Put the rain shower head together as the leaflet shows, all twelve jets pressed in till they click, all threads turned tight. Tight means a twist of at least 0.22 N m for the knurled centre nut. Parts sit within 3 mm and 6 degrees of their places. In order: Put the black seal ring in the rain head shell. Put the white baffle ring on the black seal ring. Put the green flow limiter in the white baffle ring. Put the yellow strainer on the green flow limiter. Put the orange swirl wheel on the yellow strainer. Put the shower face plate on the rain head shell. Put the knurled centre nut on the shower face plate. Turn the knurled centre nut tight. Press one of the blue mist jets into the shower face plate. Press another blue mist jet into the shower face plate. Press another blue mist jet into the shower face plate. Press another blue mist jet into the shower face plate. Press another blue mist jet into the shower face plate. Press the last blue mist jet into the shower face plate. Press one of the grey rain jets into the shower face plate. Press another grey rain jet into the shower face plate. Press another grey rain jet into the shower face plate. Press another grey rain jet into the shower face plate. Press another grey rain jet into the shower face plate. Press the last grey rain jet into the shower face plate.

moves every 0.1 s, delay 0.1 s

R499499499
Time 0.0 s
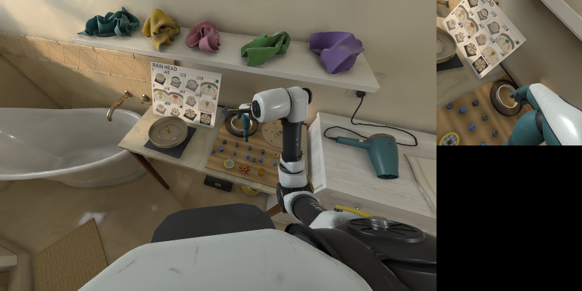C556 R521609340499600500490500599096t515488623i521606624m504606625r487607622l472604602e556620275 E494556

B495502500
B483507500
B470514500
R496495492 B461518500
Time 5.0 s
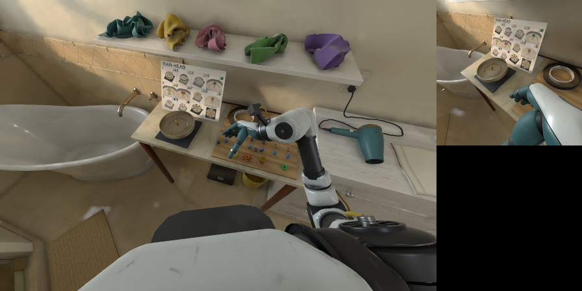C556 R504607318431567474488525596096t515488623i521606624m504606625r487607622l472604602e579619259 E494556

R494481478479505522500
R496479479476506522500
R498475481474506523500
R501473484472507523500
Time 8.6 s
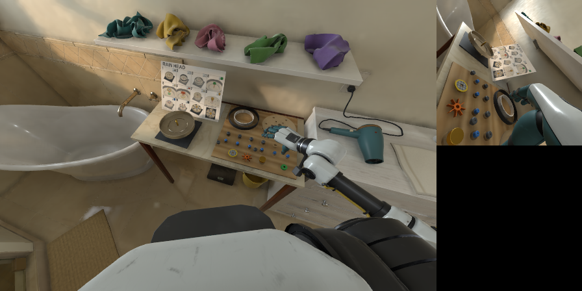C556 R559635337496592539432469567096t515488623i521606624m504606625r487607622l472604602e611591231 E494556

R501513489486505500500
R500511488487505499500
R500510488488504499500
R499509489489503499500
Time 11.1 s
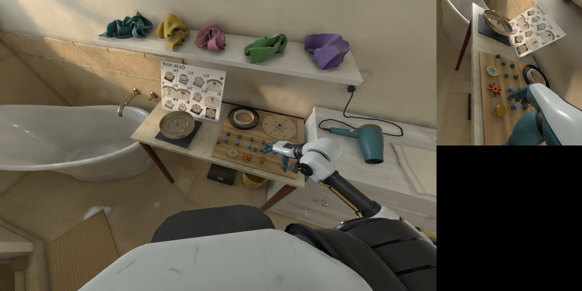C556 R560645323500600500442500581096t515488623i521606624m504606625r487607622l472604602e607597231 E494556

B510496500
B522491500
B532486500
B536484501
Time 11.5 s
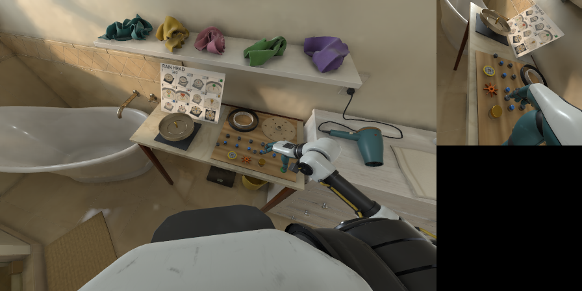C555 R560645325500600501442499581096t515488623i521606624m504606625r487607622l472604602e608598234 E494556

B534485501
B526489500
B513494500
hold
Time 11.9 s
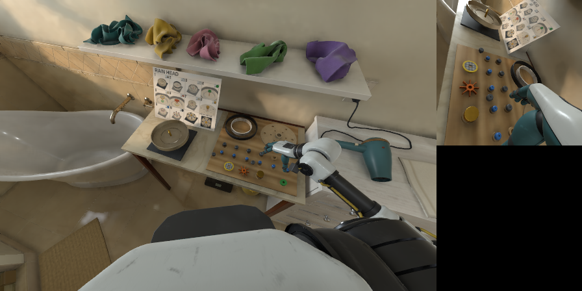C556 R559646322499600499442500581096t515488623i521606624m504606625r487607622l472604602e606596228 E494556

hold
hold
hold
hold
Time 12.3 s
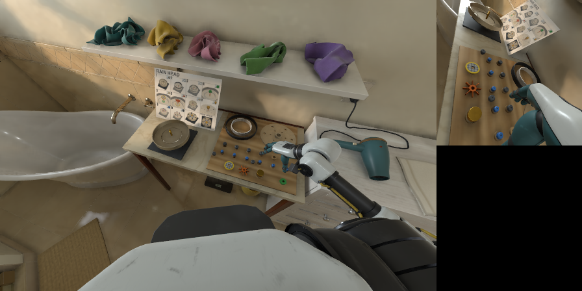C555 R560645324500600501442499581096t515488623i521606624m504606625r487607622l472604602e608597233 E494556

hold
hold
hold
hold
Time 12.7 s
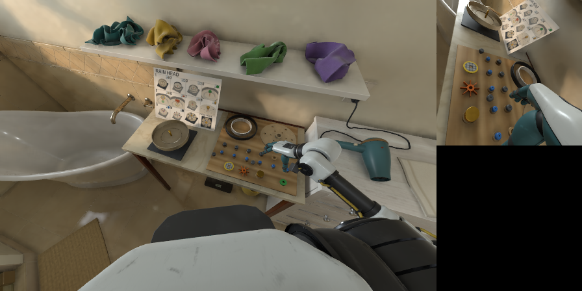C556 R560645323500600500442500581096t515488623i521606624m504606625r487607622l472604602e607597231 E494556

hold
Rt501492497i501507497m500512497r499512495l498505497
Rt501489496i502506498m500514496r498513495l496504498
Ri502506498m500514496r498513494l497504498
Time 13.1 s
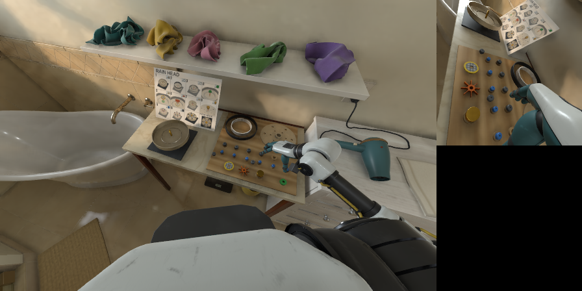C556 R560645323500600500442500581096t516482621i522610623m504616623r486616618l470608600e607597231 E494556

Ri501506497m500512495r498513493l498504497
Ri501505497m500510496r499512492l499504497
Ri500506497m500508497r499510494
Rm500505498r499506496l498504497
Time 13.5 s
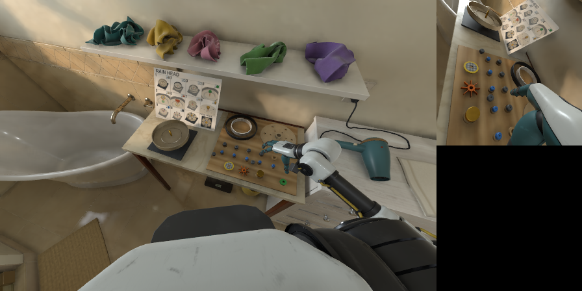C556 R560645323500600500442500581096t516477619i523613621m504630618r485632609l468612597e607597231 E494556

Ri500506497m500505498l498504497
Ri501505497m500504498l499504497
Ri501505497m500504499l499504497
Ri501505497m500503499l499503497
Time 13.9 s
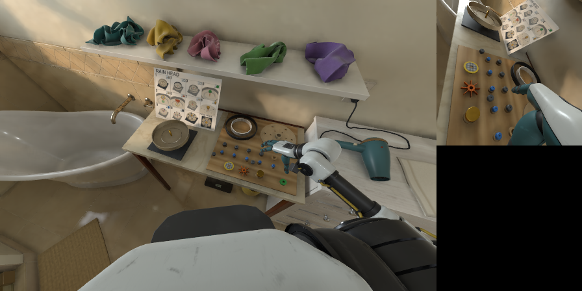C556 R560645323500600500442500581096t516477619i524618618m504636616r484634607l466616593e607597231 E494556

Rl499502498
Ri500505497l499503497
R497500506i500505497
R494502514500501500500i500505496l500501499
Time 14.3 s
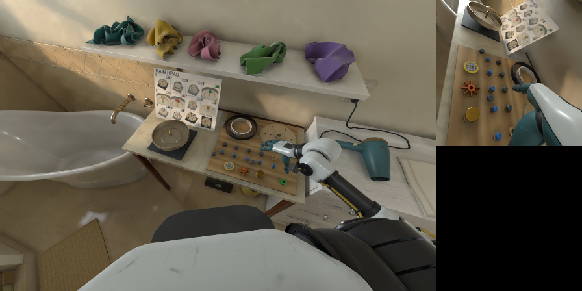C556 R559645324500600500442500581096t516477619i524624615m504637615r484634607l465619591e606599232 E494556

R489505524500502499500i500505496
R485506534499502499500i501505496
R481508543499502499500
R479510550499502499500i501505496
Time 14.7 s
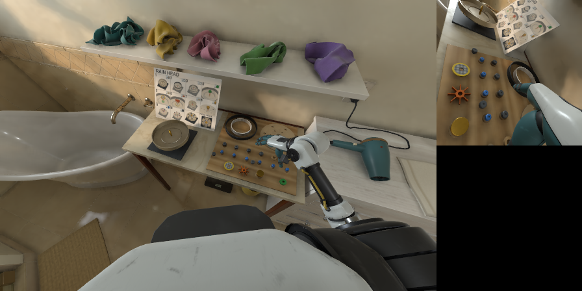C556 R555648337500600499444501583096t516477619i524627613m504637615r484634607l465619591e582621243 E494556

R477511553499503499500i500505496
R477510554499503499500i500505496
R478510554500503499500i500505496
R479510554500503498500i500505496
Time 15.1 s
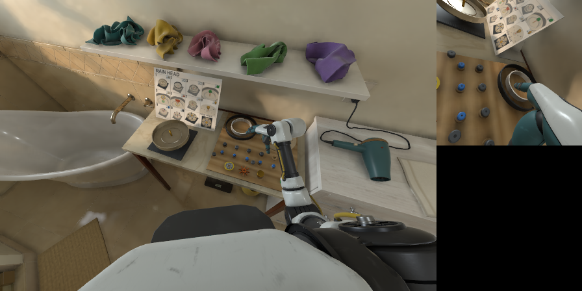C556 R546653358500600497447503585096t516477619i524630611m504637615r484634607l465619591e557625264 E494556

R479510554500503498500i501505496
R479510553500503499500i501504496
R480510550500504499500i500502498
R483509545
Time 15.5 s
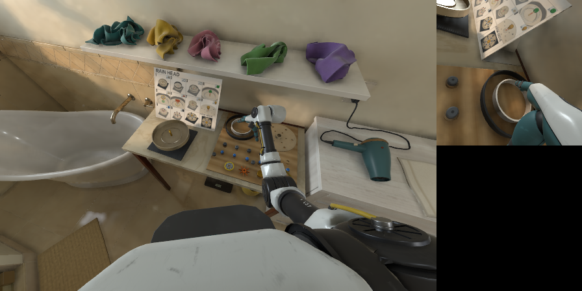C556 R537658380501600495450505586096t516477619i525633608m504637615r484634607l465619591e542616284 E494556

R487507537501503499500i500503497
R490505530
R494503519501502499500
R499501508
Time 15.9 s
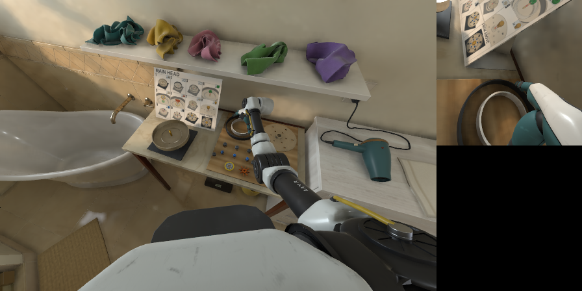C556 R532661393502600494452506588096t516477619i525633608m504637615r484634607l465619591e537605297 E494556

hold
hold
hold
hold
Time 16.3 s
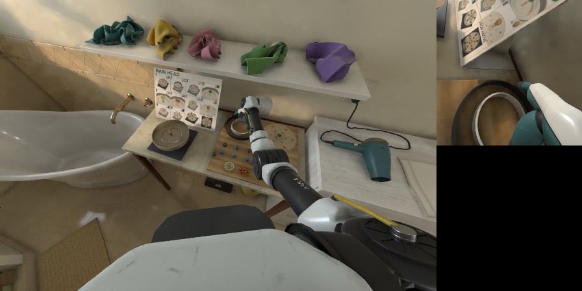C556 R532661394502600495453506588096t516477619i525633608m504637615r484634607l465619591e537605297 E494556

R500498499
R501498498
hold
hold
hold
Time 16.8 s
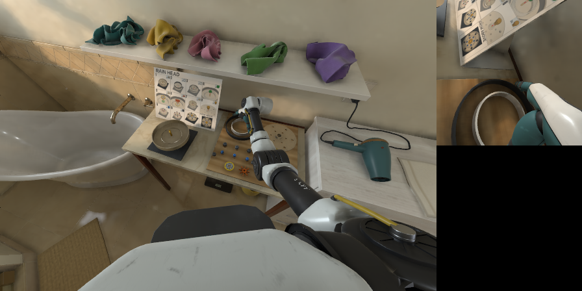C556 R533661393502600495453506588096t516477619i525633608m504637615r484634607l465619591e537605297 E494556

R500506499
R500514500
R500518500
R500516500
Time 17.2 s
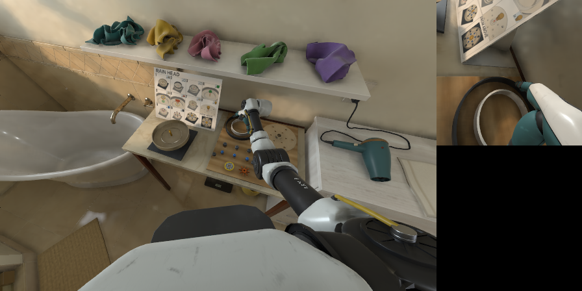C556 R533666394502600495453506588096t516477619i525633608m504637615r484634607l465619591e537604298 E494556

R499514499
R499511499
R499506499
hold
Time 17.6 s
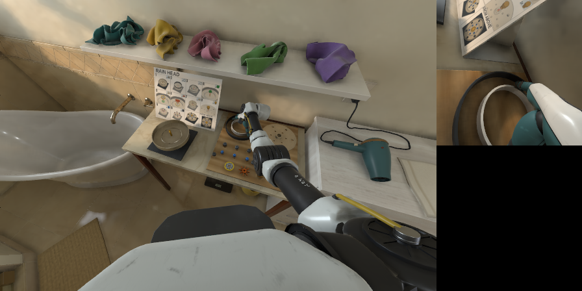C556 R533672394502600495453506588096t516477619i525633608m504637615r484634607l465619591e537602299 E494556

Ri501505496
hold
hold
Ri500498502
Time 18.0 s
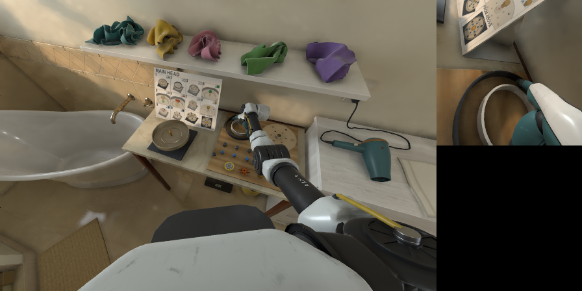C556 R533672394502600495453506588096t516477619i525638604m504637615r484634607l465619591e537602299 E494556

Ri499496503
R498497499
Ri500499501
hold
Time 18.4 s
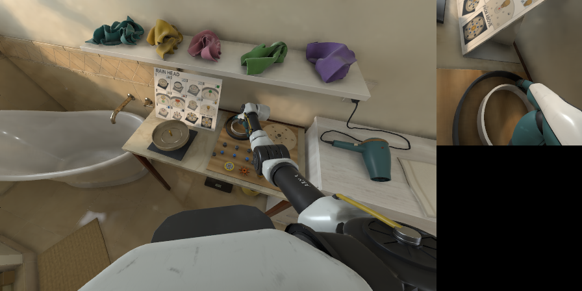C556 R533672394502600495453506588096t516477619i525634607m504637615r484634607l465619591e537602300 E494556

hold
hold
Rt500498499i501504496m501511491r499510491l497503497
Rt501492496
Rt501492495i501504495m500509492r499507492l498503496
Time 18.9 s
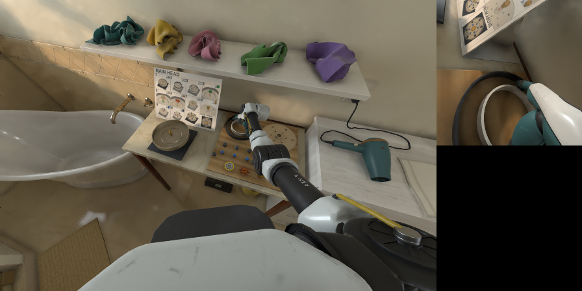C556 R533672394502600495453506588096t516476618i526636605m504644610r483641602l464620590e537602300 E494556

Ri501504495m500505496r499503497l499503496
Rt501492495i501505494m500504497r499503496
Rt503493495m500505495r498504494
R499499498t503493496m500509491r499503496l499503496
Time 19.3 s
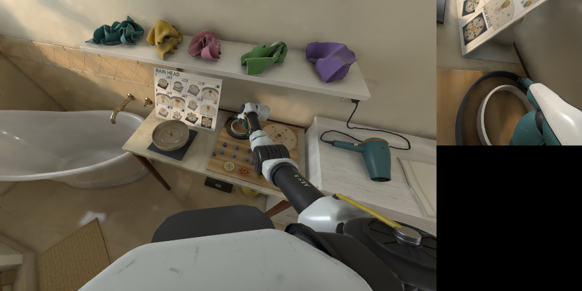C556 R533671394502600495453505588096t516475617i527642598m505647608r482645598l463621588e537602299 E494556

Rt503494496m499510488
Rt503494497m499510488r500503496
Rm498510488r501500500l499503496
hold
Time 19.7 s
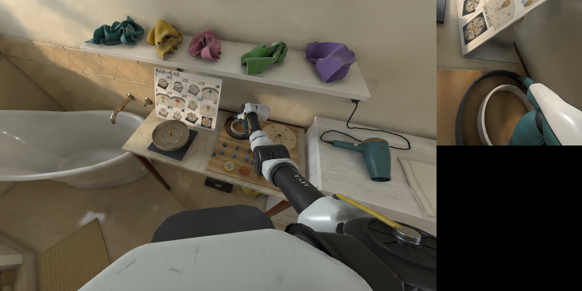C556 R533672394502600495453506588096t519477618i527643597m505649606r482648594l463622587e537602300 E494556

hold
R499489499
R499480498
R499472491501499500500
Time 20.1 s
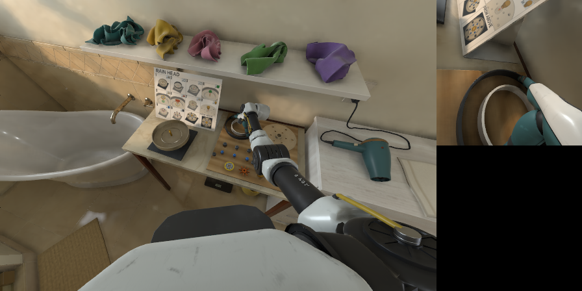C556 R533669394502600495453506588096t519479619i527643597m504650606r482648594l462623586e537603298 E494556

R500471480501497500500
R500474469501494500500
R500478460501493501500
R500480454501492501500
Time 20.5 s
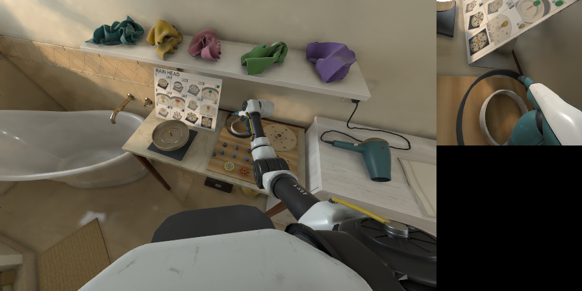C556 R533659385503600497448504585096t519479619i527643597m504650605r482648594l462623586e539615286 E494556

R500480450500491501500
R499479448500490501500
R499479448500490501500
R500480451500491501500
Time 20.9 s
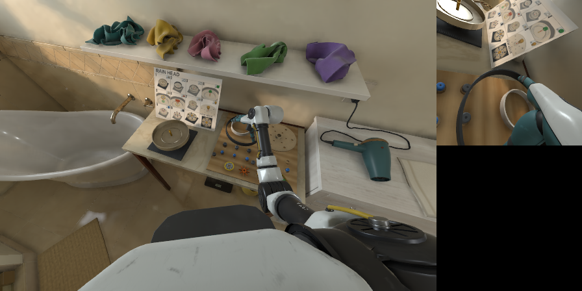C556 R533651365502600499438502578096t519479619i527643597m504650605r482648594l462623586e544624271 E494556

R500482457500492501500
R499485465500493501500
R499488472500495501500
R499492482499497501500
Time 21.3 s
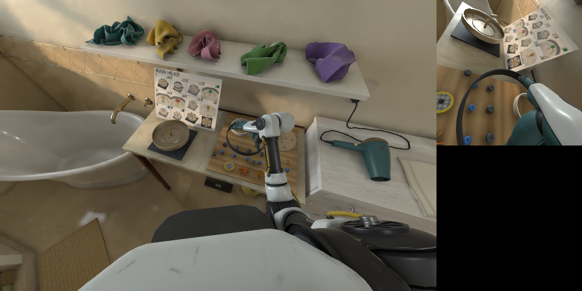C556 R533645349501600501430500571096t519479619i527643597m504650605r482648594l462623585e549628261 E494556

R499496492
hold
hold
R499498500
